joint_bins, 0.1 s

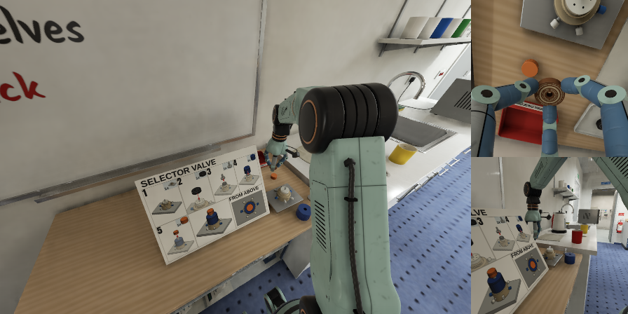R joints 31 21 89 6 61 -105, 434 -264 115, 0 0 -100, 33 95 0, 29, tips 0 -23 146, 21 12 146, -18 11 146. Torso joints 230. Base. Camera 49 167 609, 67 -39 -63, -50 -86 0

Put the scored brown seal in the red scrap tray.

124 143 106 129 133 142 26 128 128 128 128 128 128 128 128 128 128 128 128 128
